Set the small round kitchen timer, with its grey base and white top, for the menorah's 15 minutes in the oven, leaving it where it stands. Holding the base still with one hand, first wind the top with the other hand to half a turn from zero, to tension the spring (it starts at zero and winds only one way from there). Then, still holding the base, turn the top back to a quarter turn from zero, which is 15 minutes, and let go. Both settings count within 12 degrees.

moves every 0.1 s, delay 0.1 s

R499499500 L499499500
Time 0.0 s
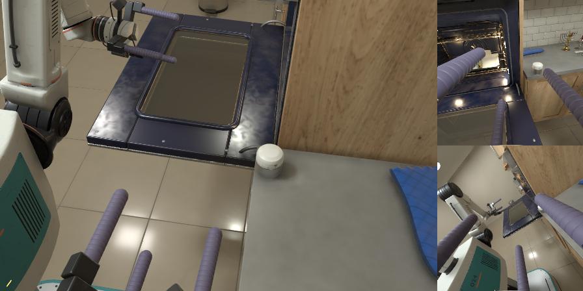C546 R488607319517507598598486485116e399621201 L475639468596507473474487404116e428557427

R501501504498500501500 L501501499502501500500
R504504509495499502497 L505503496504504500500e512503502
R509508516491499503500 L511505494507507499500e519505502
R514512523487499504497 L516508491510509499496e520506501
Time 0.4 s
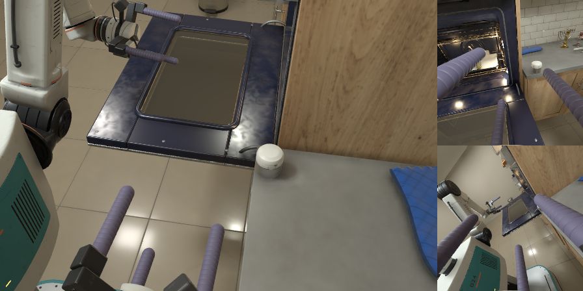C546 R490609321515512598598487486113e401618202 L477640466595508469470491405116e430557428

R518516529485498506500e531459523 L519510488512510500500e523506498
R521519534483498507500e541462528 L521511484514512500500e527507495
R522521535483498507496e545470530 L522512483514512499500e528508492
R521520534485499507500e545479531 L520512484512511499500e526509490
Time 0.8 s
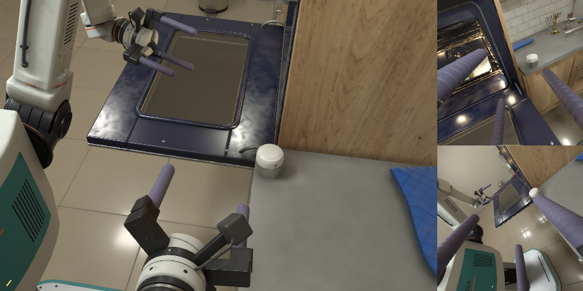C546 R499617335510536593599494492107e414601212 L486645460589515456454510412112e440560427

R520519532486500507497e541480534 L518511483511510500496e524508487
R520519532488500507500e540480538 L518510482511509500500e523508484
R520521534489499507500e539481543 L518511482511509499500e523509483
R522523536490499508497e540484548 L520512481510509499500e523511481
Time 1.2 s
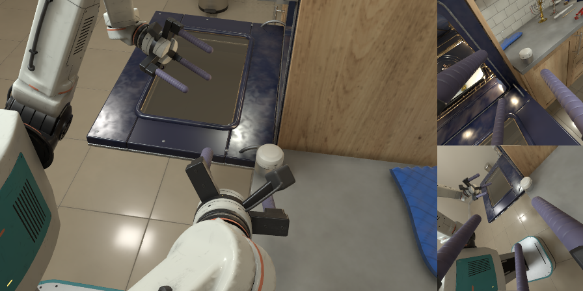C546 R508626350502555583600504494104e433592227 L495650452581523446442525423108e451563421

R524524538491500509500e540489551 L521513479510509500500e523511478
R525525539492500509497e541497552 L521514477510508500496e522512475
R525526540494499508500e541506553 L521514475509507499500e520513473
R524526540496499508497e539514552 L521514473508507499500e518514472
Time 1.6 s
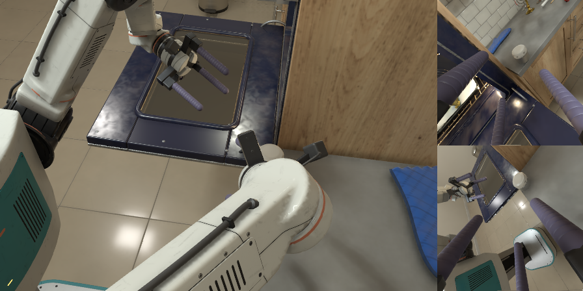C546 R520637367492566575598518495098e451587249 L505657443574531440433536436104e461568412

R523525538498499508500e537520548 L521515472507507500500e515512472
R522524536500499508500e534526545 L521515472507505500496e510510474
R521523534501499508500e531530542 L520515471506504500500e505506478
R518521531502499506496e526532538 L518514472505504500500e500502484
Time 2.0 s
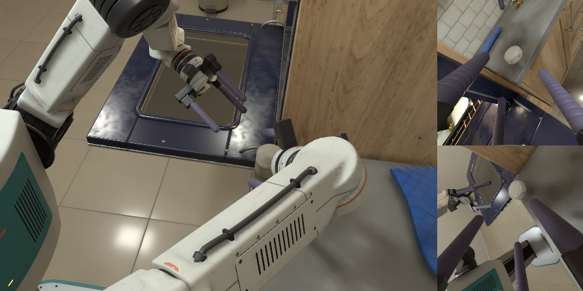C546 R532651386479566572594533497095e471598276 L517665429568538437427543448100e467574397

R515517525503499505500 L516511476503503499500e498500490
R511512519503500504500 L512508480502502499500e498501492
R508508513502500502500 L508506485502501500500e499500493
R504505507502500501500 L504503490501500500497e499499497
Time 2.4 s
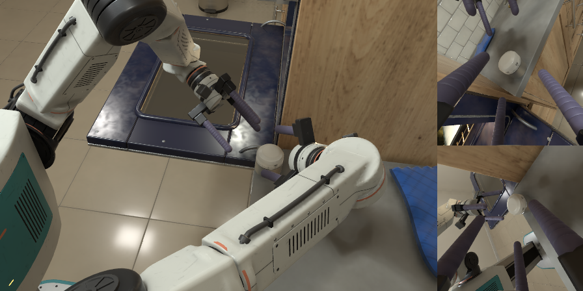C546 R537657395474563573592539500091e477607286 L523670421565540436425546452100e466574395

L501500495
R499500500 L499499498500500500497
L499499500500500500497
L499499500
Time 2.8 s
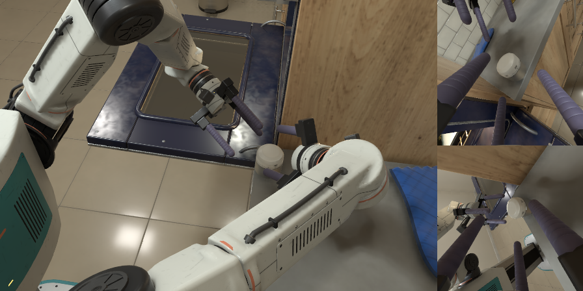C546 R538658397473562574592539500091e478610288 L524670419565540436425546452097e465573394

R499499499
hold
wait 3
R498498498 L498498499
R497498498
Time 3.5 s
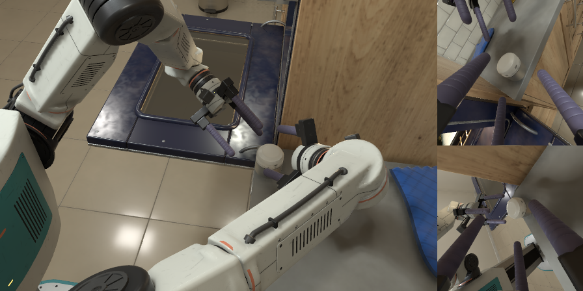C546 R538658397473562574592539500091e478610288 L524670419566540436425546452097e465573394

L498498498
hold
hold
R499500501502499501495 L501500498498500498500
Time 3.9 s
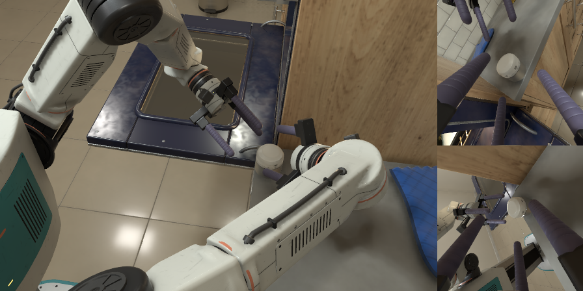C546 R538658397474562574592539500091e478610288 L523670419566540436425546452097e465573394

R499502503504498502500 L504501496495500495500
R498505505506497503500 L507505493492500492500
R497506508508496503500 L511507490490500490497e510504544
R496508511508495503500 L515507487490500489500e508505552
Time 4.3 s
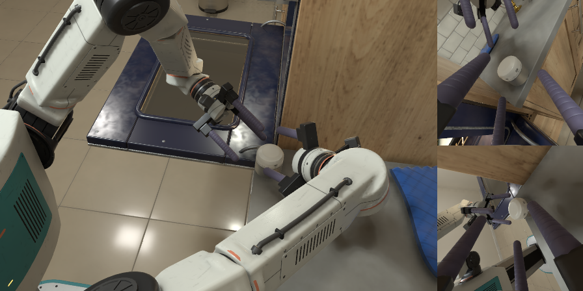C546 R538659399469555577590542506086e480614289 L526672416569528433429548448097e467573402

R495508513507495503500 L516507484491500490500e506508553
R494507512505497502500 L513506485493500493497e504509541
R494505509502498501500 L510503488496500496496e502507526
R496502504501499500500 L506501491499500498500e502504512
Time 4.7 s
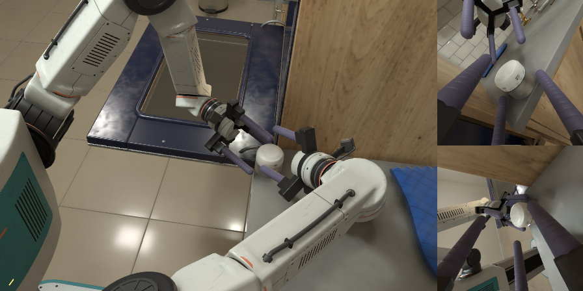C546 R536663404462547580588544516086e482623293 L533675411571510430436549441090e469576423

R497501502 L502500495500500499472
L500500498
R498499500 L500499499
hold
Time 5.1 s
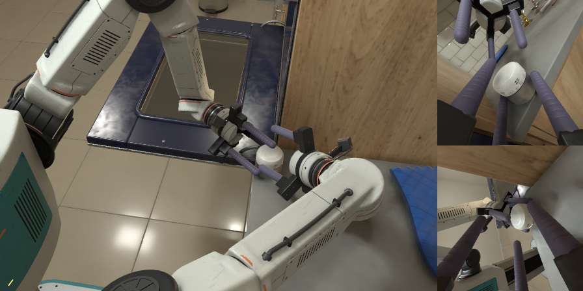C546 R536664406462547580588544516086e483624294 L535676409571509430436550441072e470577427

L499499499
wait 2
R495503507500499500500
R491508514500498500500
R489510517500497500500
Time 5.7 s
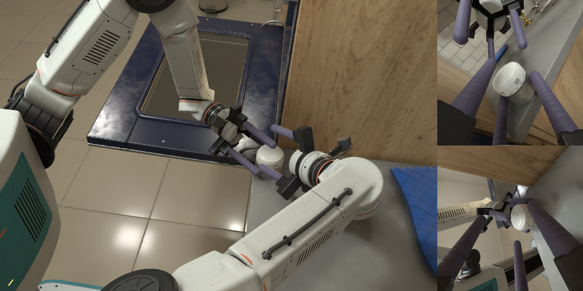C546 R535665407461547579588544517086e483625295 L535676409571509430436550441072e470577427

R490509516
R492506511500499499500
R495503505500499499478
hold
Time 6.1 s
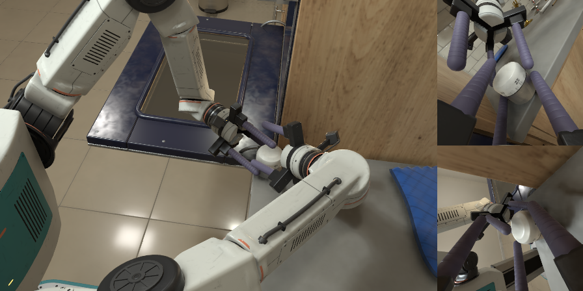C546 R531669414459547578588544520086e483627301 L535676409571509430436550441072e470577427

hold
hold
R499498499501502500500
R500498500501508500500
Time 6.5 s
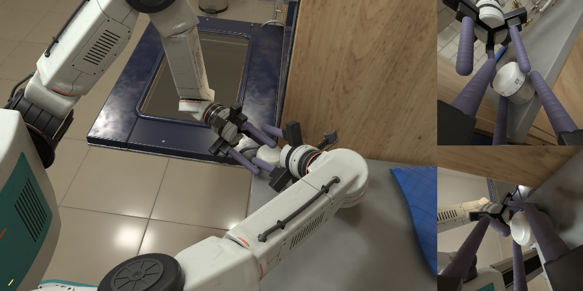C546 R531670414459547578588544520072e483627301 L535676409571509430436550441072e470577427

R501498500500514500500
R501498500500517500500
R501498500500518500500
R501497500500519500500
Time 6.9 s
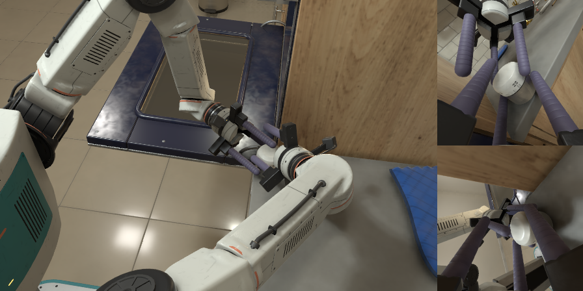C546 R532670415474547584590544504072e482620291 L535676409571509430436550441072e470577427

R502497500500519500500
R502497500501519500500e489474493
R503497500501521500500
R503497500500523501500e487473502 L499499498500499500500
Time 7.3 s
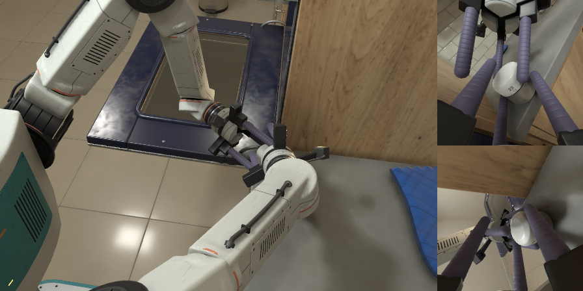C546 R533670415500547588587544477072e477608284 L535676409571509430436550442072e469577427

R503497499501523501500e488476505 L499499498
R503497499501522500500
R504498499500522501500
R504497498501521501500
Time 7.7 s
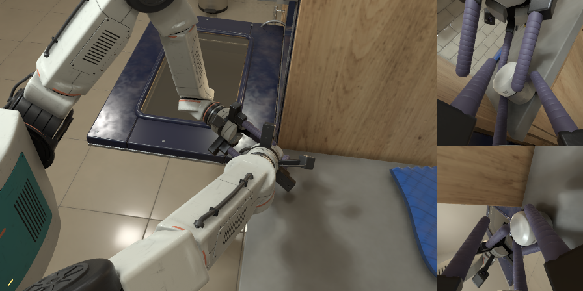C546 R535670414534547581572543445072e471597284 L535676409571509430436549441072e469577427

R503497498501521500500
R503497498501522500500
R503497498501523501500
R503497498501524501500e492489532
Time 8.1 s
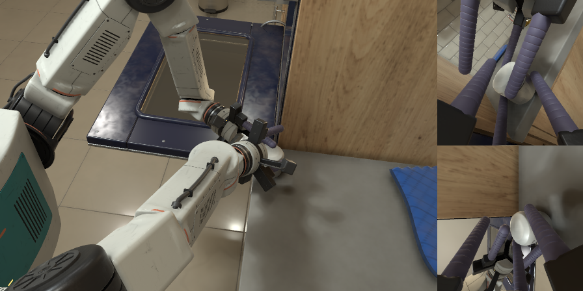C546 R537670413556547568552543426072e471596287 L535676409571509431436550441072e469577427

R503497498501523500500
R502497498501520499500
R501497498501514500514
R501497499502507500500
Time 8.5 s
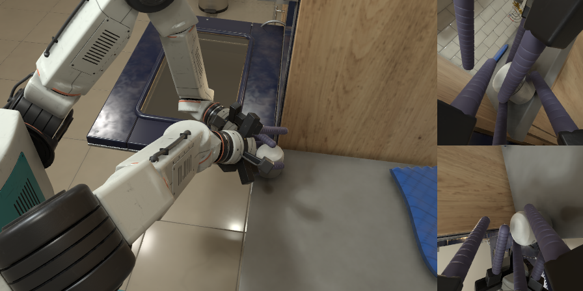C546 R538670412577547543522543412072e466590303 L535676409572509431437550441072e469577427

hold
hold
R498499500500496500500
R498499501500489500500e506504485
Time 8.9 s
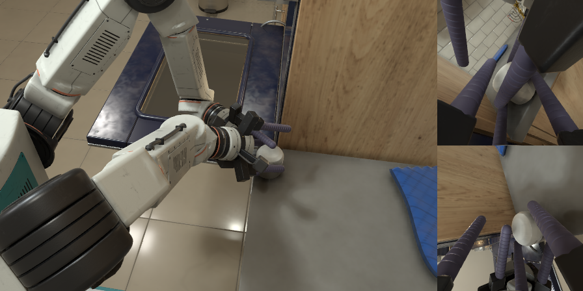C546 R538669412579547540519544412086e466590304 L535676409571509431436550441072e470577427

R498499502500483500500
R496499502500478500500e516519464
R495500502500476500500e516522462
R496500501500475500500
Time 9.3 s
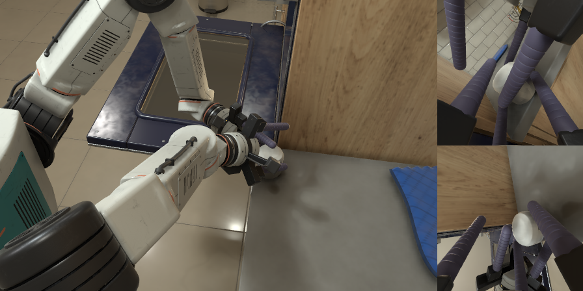C546 R537669413567547557539544419086e469594293 L535676409571509431436550441072e470577427

R496499502500476500500
R495499502501478500500
R495499501501479500500
R495498500500479500500
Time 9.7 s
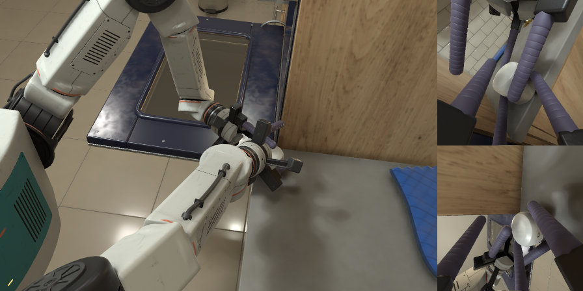C546 R536670415543547577564544437086e472598284 L535676409571509431436550441072e470577427

R495498500500479500500e501502508
R495498500500479501500e507513505
R495500499500478501500e511520505
R495500498500478500500e513522509
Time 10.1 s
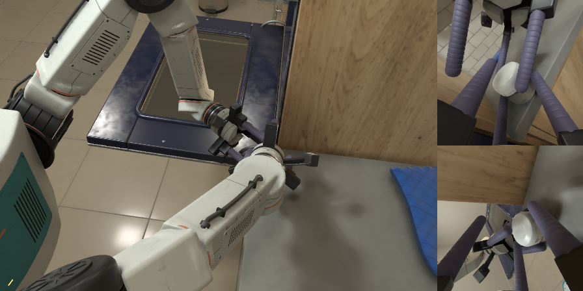C546 R534669415517547587581544461086e473600285 L535676409571509431436550441072e469577427

R495500499500478500500e512523513
R495499499500479500500e512526516
R494499499500480500500e513531516
R495499498500480500500e513537518
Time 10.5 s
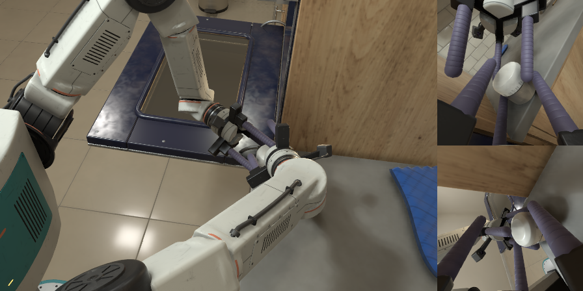C546 R533669415488547587589544489086e477609290 L535676409571509431436550441072e469577427

R495499498500481500500e511537523
R496500498500482500500e507535530
R496500498500487500477
R497499498500494500500
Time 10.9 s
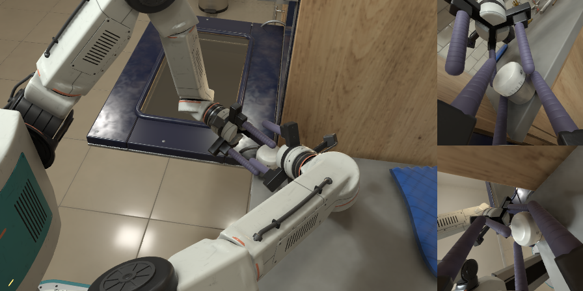C546 R532669415463547580589544515086e482623299 L535676409571509431436550441072e469577427

R497498498
hold
hold
hold
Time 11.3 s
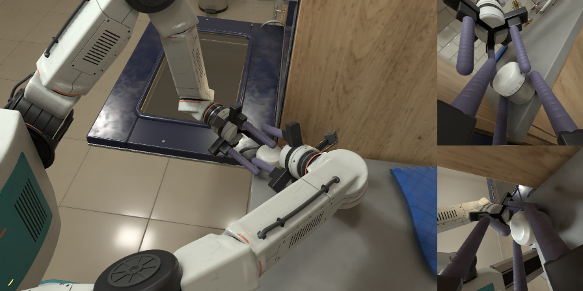C546 R531670414459547578588544520072e482625302 L535676409571509431436550441072e469577427

R499498500500504500500
R500498501500511500500
R501498501501516500500
R501497500501518500500e492472478
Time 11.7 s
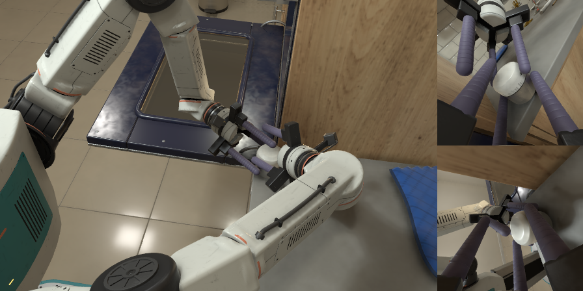C546 R532670415465547581589544513072e482622298 L535676409571509430436549441072e469577427

R501497500500519500500e489467486
R501498501500520500500e487467492
R502498501500520501500
R503498500501521501500e489479493
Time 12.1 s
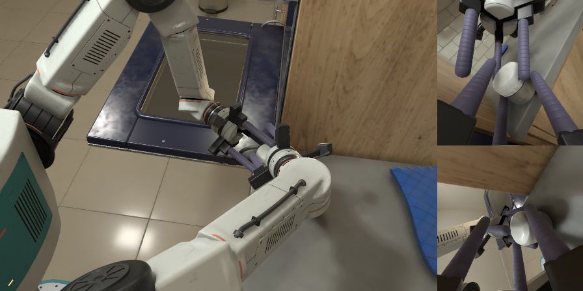C546 R533670415494547588589543483072e475604288 L535676409571509430436549441072e469577427

R504498499501521501500
R503497499500521501500
R503497499500521500500
R503497500501520500500
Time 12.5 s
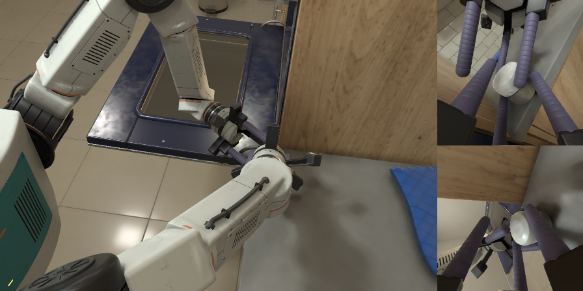C546 R535670414523548585578543455072e471597285 L535676409571509430436549441072e469577427

R503497499502520501500
R503498499501520501500
R503497498501520501500
R503497499501521500500
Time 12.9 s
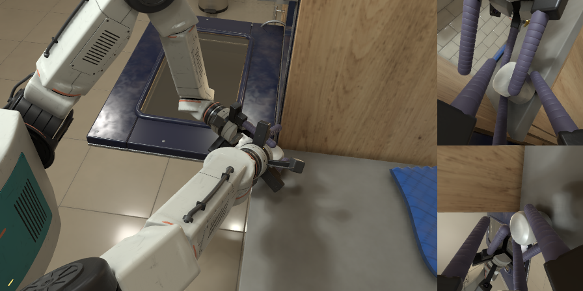C546 R536670414549548573560543432072e472598285 L535676409571509431436549441072e469577427

R503497499502522500500
R503497498502522500500
R503497498501521500500
R503497498501519500500
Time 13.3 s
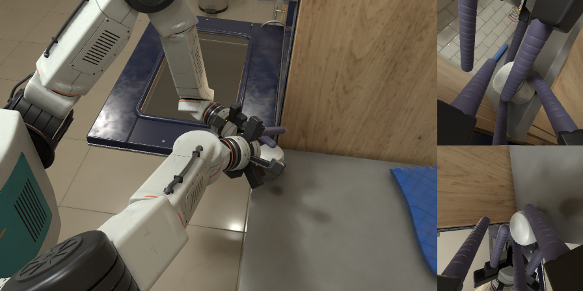C546 R537670413568547556537543418072e471596292 L535676409572509431436550441072e469577427

R502497498501514500500
R501497499501507500500
hold
hold
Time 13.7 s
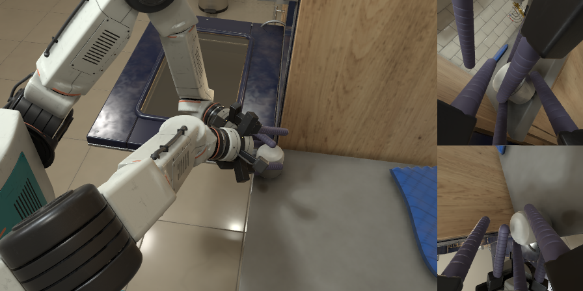C546 R538670412578548540519543412072e468593301 L535676409572509431437550441072e469577427

hold
R499497502501493499500e504503491
R498497504501485499500
R498497503501480500500e514519466
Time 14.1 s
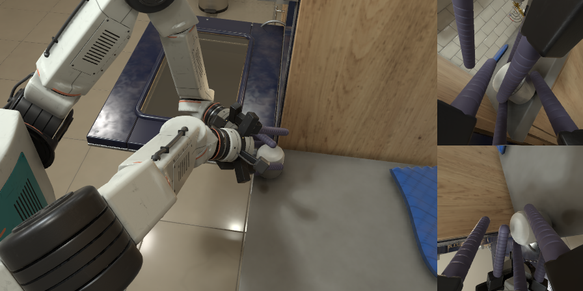C546 R538670412577547544523544413072e468593300 L535676409572509431437550441072e470577427

R497497503500477500500
R497497503500476499500
R496497504500477499500
R495498504500479499500
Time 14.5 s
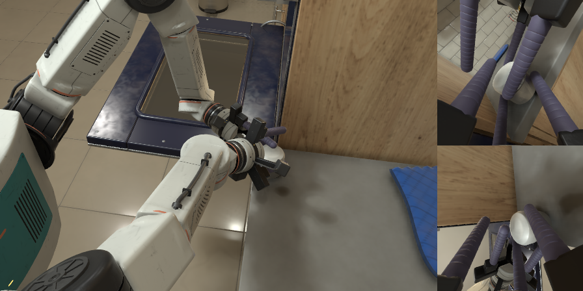C546 R537670413558548566549544425072e473600285 L535676409572509431437550440072e469577427

R495497504501480499500
R495497503501481499500
R496497502500481499500e497494511
R495497502500480499500
